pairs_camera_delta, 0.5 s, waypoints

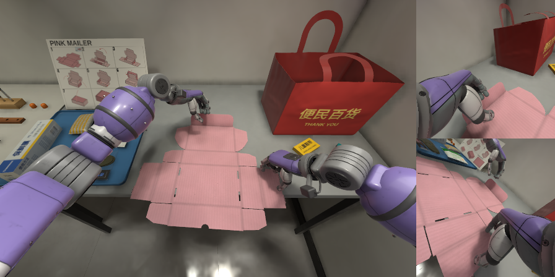R 205 126 523, -4 68 73, -47 -66 59, 40, tips 15 9 125, 15 84 126, 6 44 74, -10 40 66. L -17 -89 619, 39 68 62, -44 73 -53, 34, tips 15 -23 124, 21 -71 125, 4 -71 125, -12 -72 122. Base. Head 0 49. Camera 1265, 0 -66 -75

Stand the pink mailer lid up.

R: position x=+0 y=+15 z=+15 rotation rx=-0.3 ry=+0.0 rz=+0.1 grip=+1 thumb thumb_x=+0 thumb_y=+0 thumb_z=+0 index index_x=+0 index_y=+1 index_z=+0 middle middle_x=+0 middle_y=+0 middle_z=+0 ring ring_x=-1 ring_y=+0 ring_z=+0 | L: position x=+13 y=-34 z=+27 rotation rx=-6.0 ry=-5.7 rz=-19.0 thumb thumb_x=+0 thumb_y=+0 thumb_z=+0 index index_x=+1 index_y=+0 index_z=+0 middle middle_x=+0 middle_y=+0 middle_z=+0 ring ring_x=+0 ring_y=-1 ring_z=+0 | base forward=+0 left=+0 turn_left=+0.0
